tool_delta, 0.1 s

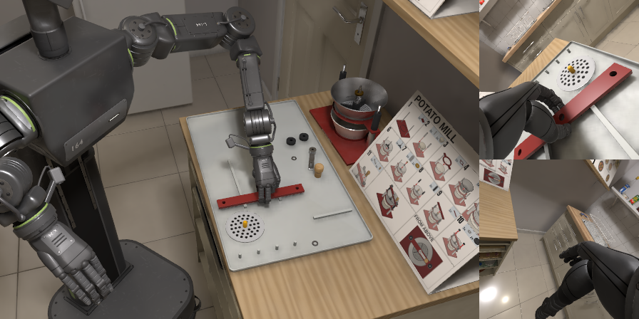R -254 694 429, 0 100 0, 84 0 -54, 81, tips 13 -10 103, 18 89 104, 3 90 105, -11 90 102, -24 88 86. L 63 992 865, 0 100 0, -25 0 97, 23, tips 13 -23 104, 20 -58 105, 5 -58 105, -8 -34 51, -18 -33 46. Base. Camera 1012, 0 70 71, 100 0 0

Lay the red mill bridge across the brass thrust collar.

R500500500 L499499499500500500485t502482494i499510497m500509497r500500498l500499498 B500500500
